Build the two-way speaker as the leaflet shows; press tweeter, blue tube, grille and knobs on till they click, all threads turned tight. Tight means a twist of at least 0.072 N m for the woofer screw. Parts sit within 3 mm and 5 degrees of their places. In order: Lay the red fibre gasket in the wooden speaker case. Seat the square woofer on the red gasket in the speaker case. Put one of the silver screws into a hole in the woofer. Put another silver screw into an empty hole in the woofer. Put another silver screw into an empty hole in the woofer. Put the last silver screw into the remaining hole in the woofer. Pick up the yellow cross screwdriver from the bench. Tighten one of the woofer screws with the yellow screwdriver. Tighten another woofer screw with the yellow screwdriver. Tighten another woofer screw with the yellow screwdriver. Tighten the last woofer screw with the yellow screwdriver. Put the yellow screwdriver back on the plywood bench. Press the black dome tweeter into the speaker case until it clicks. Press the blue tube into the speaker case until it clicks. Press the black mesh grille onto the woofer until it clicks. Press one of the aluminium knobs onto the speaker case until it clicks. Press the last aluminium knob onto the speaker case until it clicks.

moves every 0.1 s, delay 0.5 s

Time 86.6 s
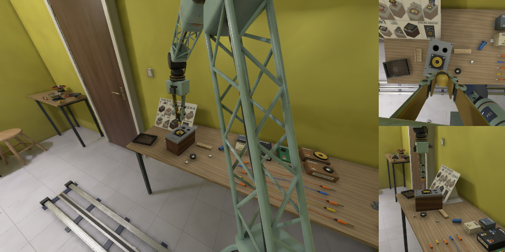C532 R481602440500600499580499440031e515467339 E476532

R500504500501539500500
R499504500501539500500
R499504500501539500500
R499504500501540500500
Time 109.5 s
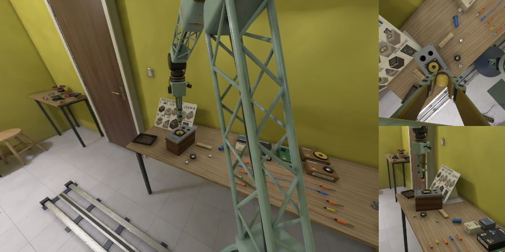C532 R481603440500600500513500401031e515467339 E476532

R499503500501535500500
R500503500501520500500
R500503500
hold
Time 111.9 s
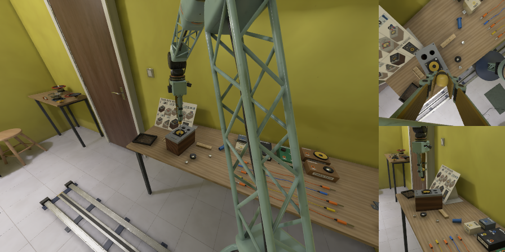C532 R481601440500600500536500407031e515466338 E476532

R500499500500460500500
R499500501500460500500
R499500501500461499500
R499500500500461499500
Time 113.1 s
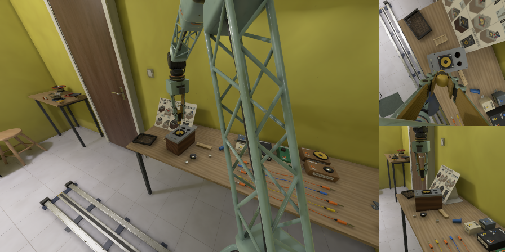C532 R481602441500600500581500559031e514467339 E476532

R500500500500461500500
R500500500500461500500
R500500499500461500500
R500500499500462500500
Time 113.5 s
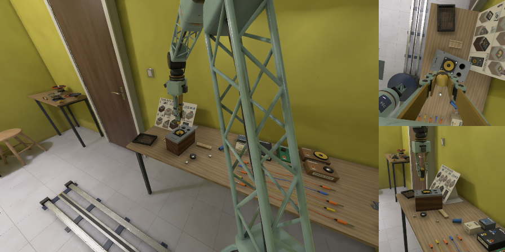C532 R480602440500600500532500595031e514467339 E476532

R499500499500474500500
R500501500
R500504500500499500500
R500506500500501500500
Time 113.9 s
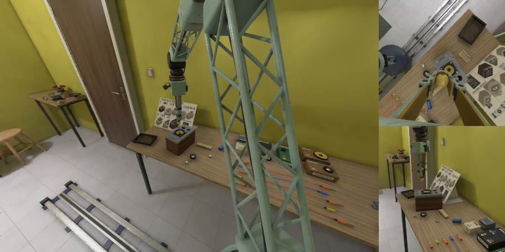C532 R480602440500600500472500596031e514467339 E476532

R500505500500513500500
R500503501500529500500
R500503501500538500500
R501503501500540500500
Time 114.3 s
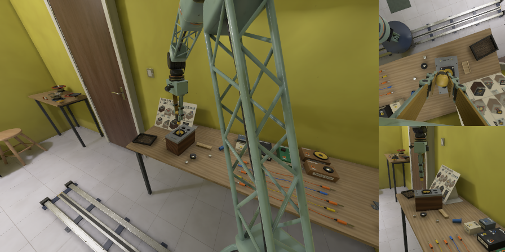C532 R480602440500600500438500579031e514467339 E476532

R501503500500540500500
R501503500500541500500
R500503500500540500500
R501503500500540500500
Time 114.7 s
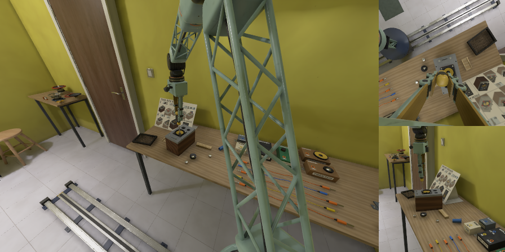C532 R480603440500600500456500590031e514467339 E476532

R501503501500540500500
R501503501500540500500
R501503500500540500500
R501503500500540500500
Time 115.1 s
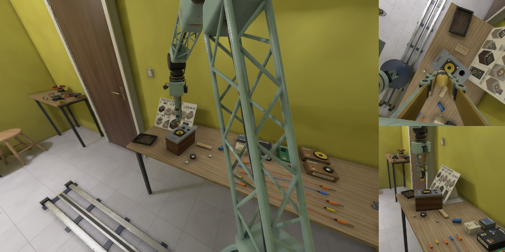C532 R480603440500600500517500599031e514467339 E476532

R501503500500540500500
R500503500500540500500
R500503499501540500500
R500503499501540500500
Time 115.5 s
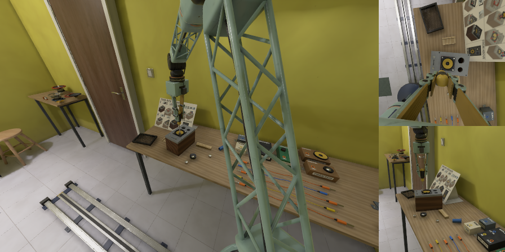C532 R481603441500600500570500571031e514467340 E476532

R500503500500540500500
R501503500500540501500
R501503499500540501500
R500503499501540500500
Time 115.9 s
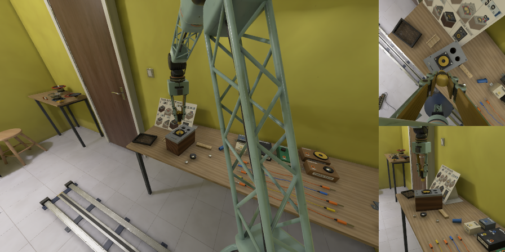C532 R481603441500600500598500518031e514467340 E476532

R499503500500540500500
R499503500500540500500
R500503500500540501500
R500503499501540501500
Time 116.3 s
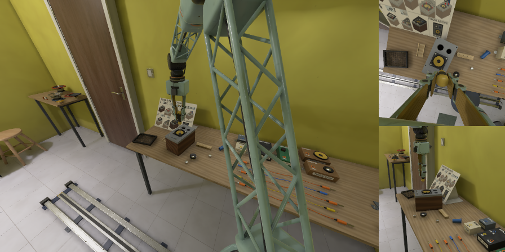C532 R481603440500600500591500458031e515467339 E476532

R500503499501540500500
R499503499500540500500
R499503500500540500500
R499503500500540500500
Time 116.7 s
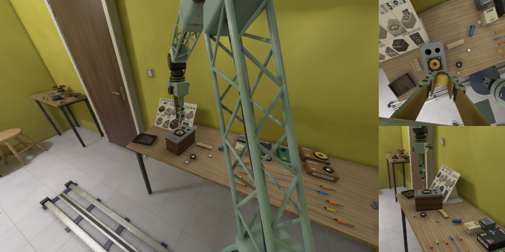C532 R481603440501600500550499414031e514467339 E476532

R499503500501540500500
R499503500501540500500
R500503500501540500500
R500503501500529500500
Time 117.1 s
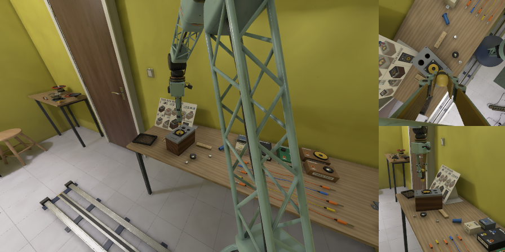C532 R481603439500600500492500400031e515467339 E476532

R500503501500513500500
R500503500
hold
hold
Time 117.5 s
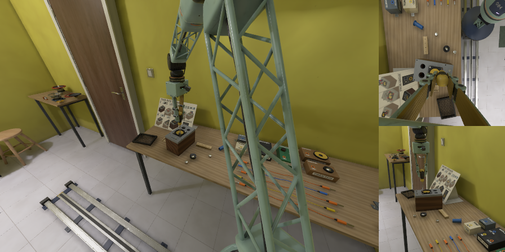C532 R481603439500600500436500423031e514467339 E476532

R500501500
R500497500
R500495500
hold
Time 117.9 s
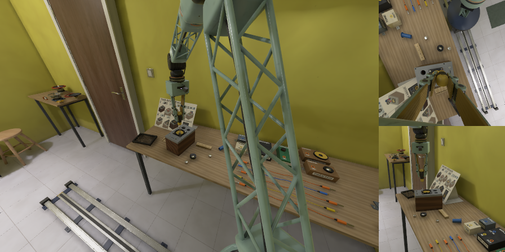C532 R481603439500600500418500442031e514467339 E476532

R501499500500489500500
R501500500500473500500
R501499500500464500500
R501500500500461500500
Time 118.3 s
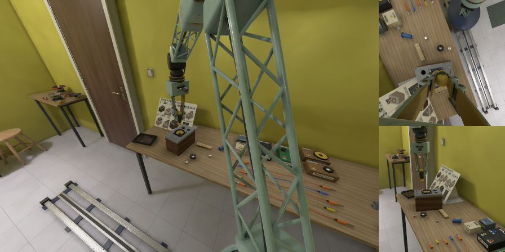C532 R481602439500600500418500442031e514467339 E476532

R501500500500461500500
R500500501500461500500
R500499501500461500500
R501500501500461500500
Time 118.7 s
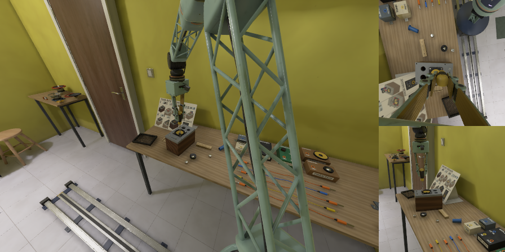C532 R481602439500600500437500423031e515466338 E476532

R501500500500461500500
R500500500500461500500
R500499501500461500500
R500500501500461499500
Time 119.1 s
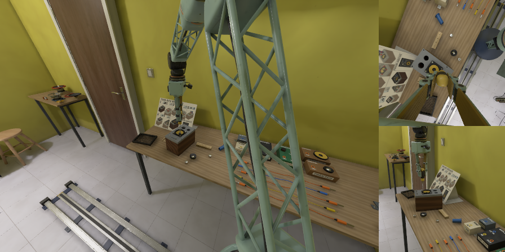C532 R481602440500600500493500400031e515466338 E476532

R500500501500461499500
R499500501500461500500
R500500501500461500500
R500500501500461500500
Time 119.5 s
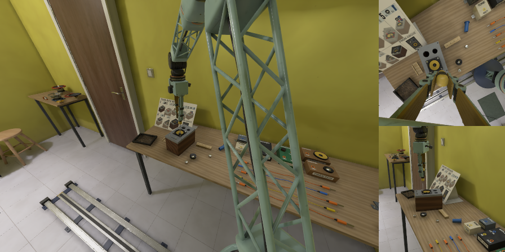C532 R481602440500600500551500414031e515466338 E476532

R499499500500461500500
R499500500500461500500
R499500500500461500500
R500500501500461500500
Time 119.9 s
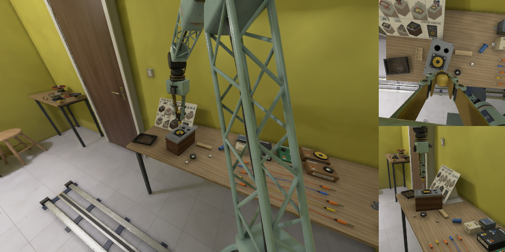C532 R481602440500600500591500459031e515467339 E476532

R499499501500460500500
R499500500500460500500
R499500500500461499500
R499500500500461499500
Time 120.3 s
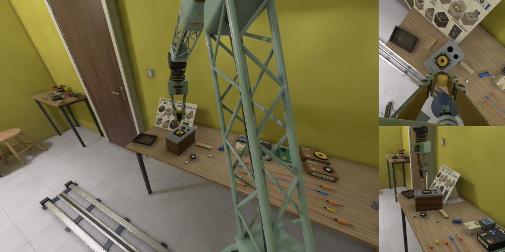C532 R481602440500600500598500518031e515467339 E476532

R499500500500461500500
R500500500500461500500
R500499499500461500500
R499499499500461500500
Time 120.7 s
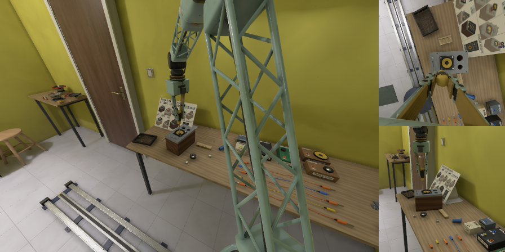C532 R481602441500600500570500572031e515467339 E476532

R500500499500461500500
R500500499500461500500
R500500499500461500500
R500500499500469500500
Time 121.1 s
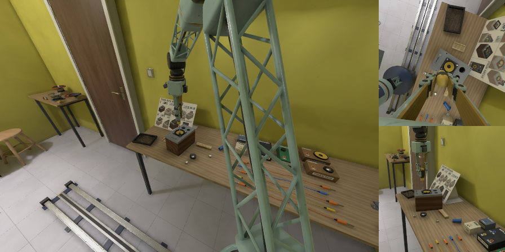C532 R480602440500600500516500599031e514467339 E476532

R500501500500484500500
R500502500
R500505500
R500506500500507500500
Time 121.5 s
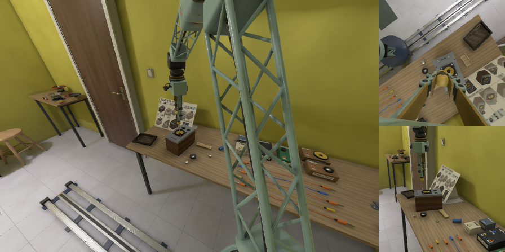C532 R480602440500600500457500590031e514467339 E476532

R500503501500523500500
R500503501500536500500
R500503501500540500500
R501503501500540500500
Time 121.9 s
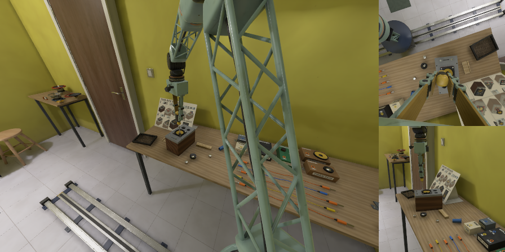C532 R480603440500600500438500579031e514467339 E476532

R501503501500540501500
R501503501500540500500
R500503500501540500500
R500503500501540500500
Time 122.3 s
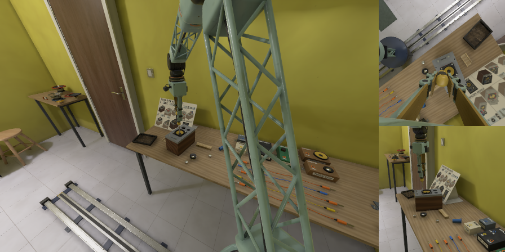C532 R480603440500600500473500596031e514467340 E476532

R501503500500540500500
R501503501500540500500
R501503500500540500500
R501503500501540500500
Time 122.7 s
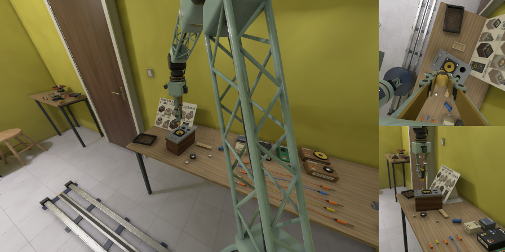C532 R480603441500600500533500595031e514468340 E476532

R500503500500540500500
R500503500500540500500
R500503500500540500500
R500503499501540500500
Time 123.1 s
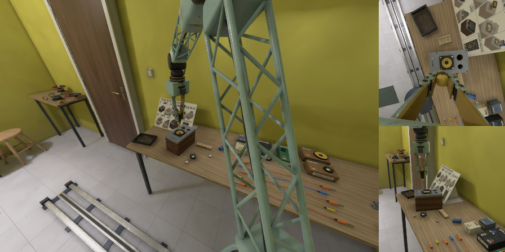C532 R481603441500600500581500559031e514467340 E476532

R500503499500540500500
R500503499500540500500
R500503500500540500500
R500503499500540500500
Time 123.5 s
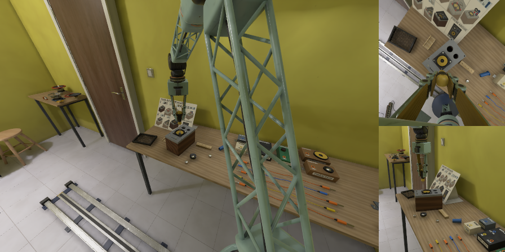C532 R481603440500600500600500502031e515467340 E476532

R500503499500540500500
R500503499500540500500
R500503499500541500500
R500503499500540500500
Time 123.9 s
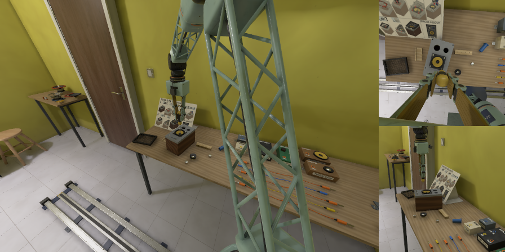C532 R481603440500600500583500444031e515467339 E476532

R499503499500540500500
R499503500500540500500
R499503500500540500500
R499503500500540500500
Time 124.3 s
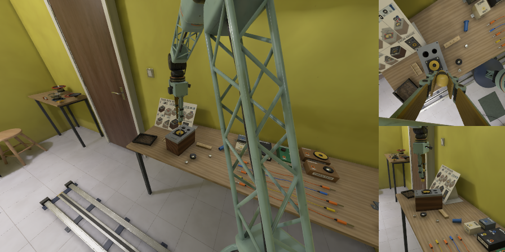C532 R481603440500600500536500407031e515467339 E476532

R499503500500541500500
R499503500500540500500
R500503500501535500500
R500503500501520500500
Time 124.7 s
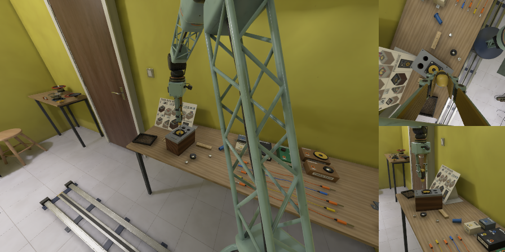C532 R481603439500600500476500403031e515467339 E476532

hold
hold
hold
R500499500
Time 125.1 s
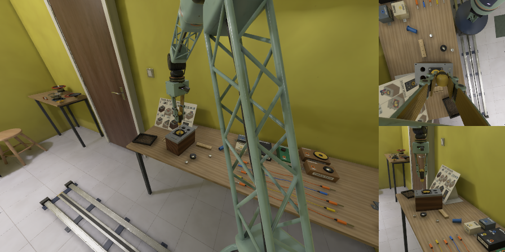C532 R481603439500600500425500434031e514467339 E476532

R500496500
R500495500
R500497500500497500500
R500499500500483500500
R501500500500468500500
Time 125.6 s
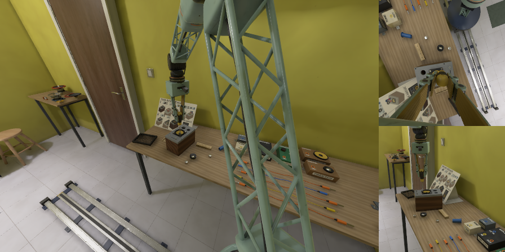C532 R481603439500600500418500442031e514467339 E476532

R501500500500462500500
R501500500500462500500
R501499500500462500500
R500499501500461500500
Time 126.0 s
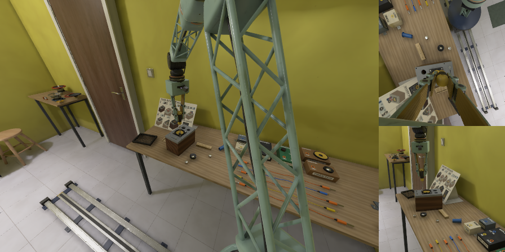C532 R481602439500600500419500441031e515466338 E476532

R500500501500461500500
R500501501500461499500
R501500501500461499500
R500499500500461500500
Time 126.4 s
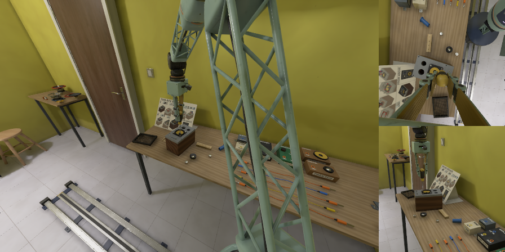C532 R481602439500600500461500408031e515466338 E476532

R500500500500461500500
R500500501500461500500
R500500501500461500500
R500500501500461500500
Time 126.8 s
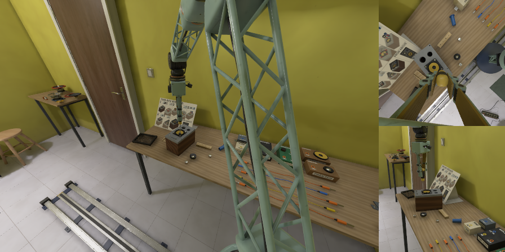C532 R481602440500600500521500402031e515466338 E476532

R500500501500461500500
R500500501500460499500
R499499500500461499500
R499499500500461500500
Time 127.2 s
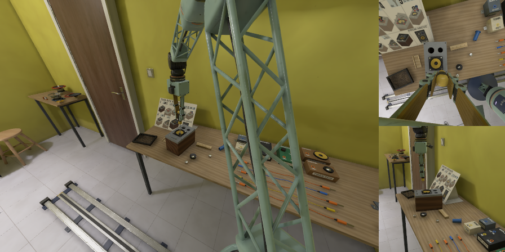C532 R481602440500600501573500432031e515467338 E476532

R499500500500461500500
R499500500500461500500
R499500500500461500500
R500500500500461500500
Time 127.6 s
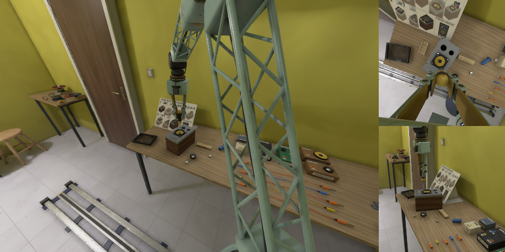C532 R481602440500600500599500487031e515467339 E476532

R499500500500461500500
R499500500500461500500
R499500500500461500500
R500500500500461500500
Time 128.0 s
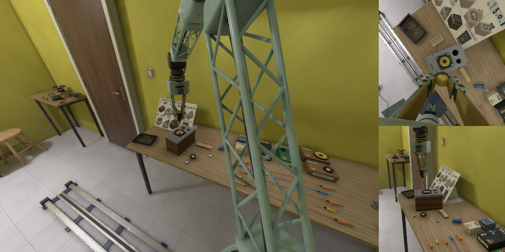C532 R481602440500600500589500546031e515467339 E476532

R500499499500461500500
R500499499500461500500
R499500499500460500500
R499500500500461500500
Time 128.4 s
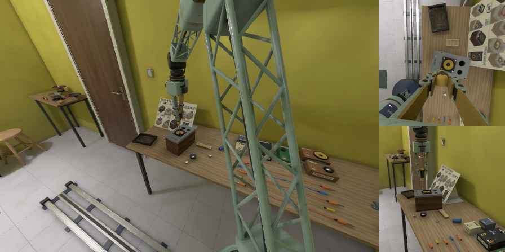C532 R480602440500600500546500589031e514467339 E476532

R500500500500462500500
R500500499500474500500
R500502500
R500504500501499500500
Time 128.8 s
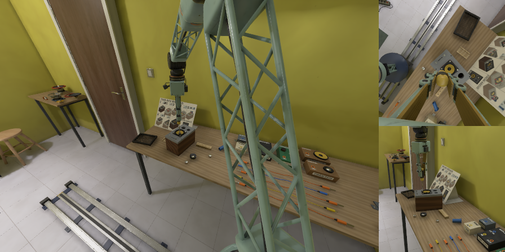C532 R480602440500600500487500599031e514467339 E476532

R500506500
R500504500
R500503500500500500500
hold
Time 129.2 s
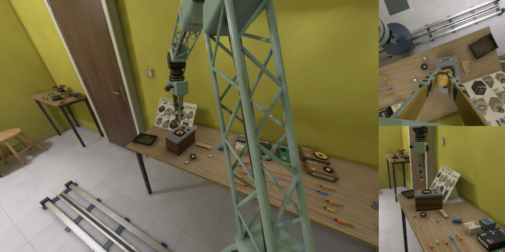C532 R480602440500600500439500579031e514467339 E476532

R500503500
R500503500500501500500
R500504501500512500500
R500504501500527500500
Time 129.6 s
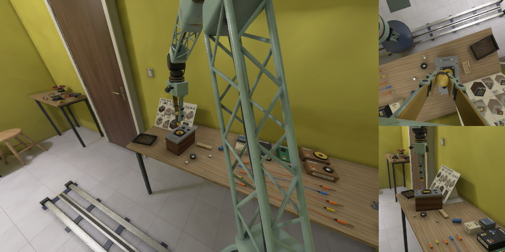C532 R480603440500600500438500579030e514467339 E476532

R500504501500536500500
R501504501500537501500
R501504501500537501500
R501504501500537500500
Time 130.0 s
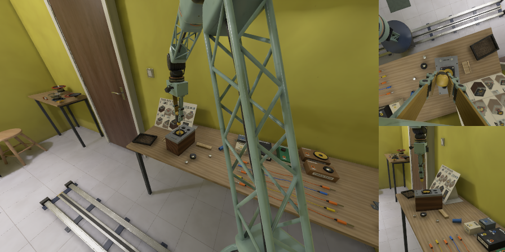C532 R480603440500600500438500579030e514467339 E476532

R500504500500537500500
R500504500501537500500
R501504500500537500500
R500504501500537500500
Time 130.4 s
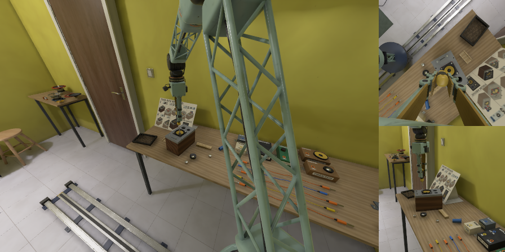C532 R480603440500600500482500598030e514467340 E476532

R501504501500537500500
R501504500501537500500
R501504500501537501500
R501504500500537500500
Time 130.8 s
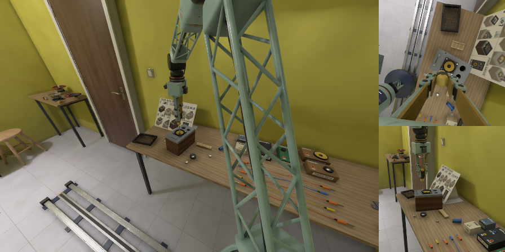C532 R480603440500600500537500593030e514467340 E476532

R500504500500537500500
R500504500500537500500
R501504499501537500500
R501504500500537501500
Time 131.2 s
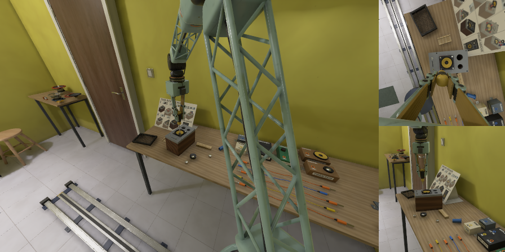C532 R481603441500600500581500559030e514467340 E476532

R500504500500537501500
R500504500500537500500
R499504499501538500500
R500504499501537500500
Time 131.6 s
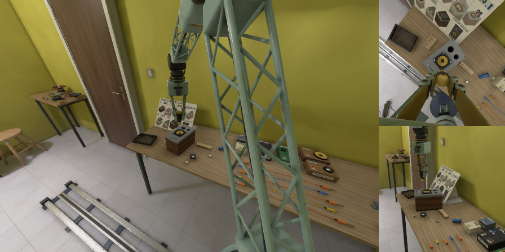C532 R481603441500600500600500506030e514467340 E476532

R500504499500537501500
R500504500500537501500
R500504499500537501500
R499504499500538500500
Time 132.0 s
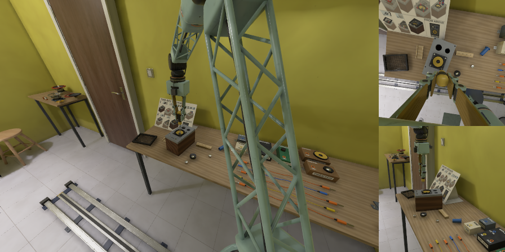C532 R481603440500600500588500452030e515467340 E476532

R499504500500538500500
R499504500500537500500
R500504500500529501500
R500504500501519501500
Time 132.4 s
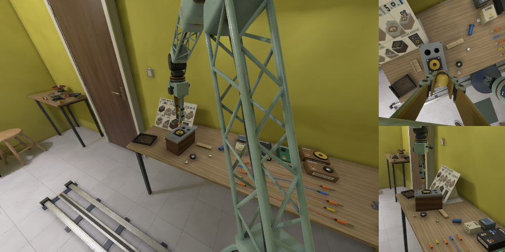C532 R481603440500600500548500412030e515467339 E476532

R500500500500500500500
hold
hold
R500500500
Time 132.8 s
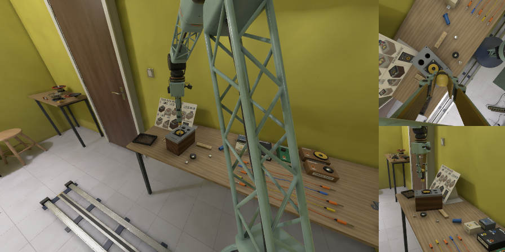C532 R481603440501600500494500400030e514467339 E476532

hold
hold
R500501500500511500500
R500503500500527500500
